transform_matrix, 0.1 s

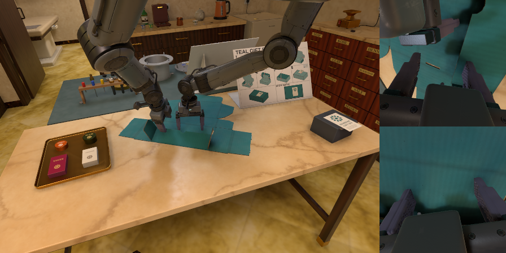R 420 -84 815, 0 0 -100, -66 -75 0, 94. L 495 -2 848, 20 -35 -92, -46 79 -40, 67. Base. Camera -209 485 1402, 61 -55 -57, -69 -72 -4
right matrix: 0.750 -0.661 0.003 0.420 -0.661 -0.750 -0.001 -0.084 0.003 -0.001 -1.000 0.815; gripper: 0.094
left matrix: -0.866 -0.458 0.199 0.495 -0.499 0.794 -0.348 -0.002 0.001 -0.401 -0.916 0.848; gripper: 0.067
base: 0.000 0.000 0.000

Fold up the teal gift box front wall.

right matrix: 0.746 -0.666 0.002 0.412 -0.666 -0.746 -0.001 -0.086 0.003 -0.001 -1.000 0.804
left matrix: -0.866 -0.454 0.209 0.488 -0.500 0.785 -0.367 0.005 0.002 -0.422 -0.906 0.855; gripper: 0.070
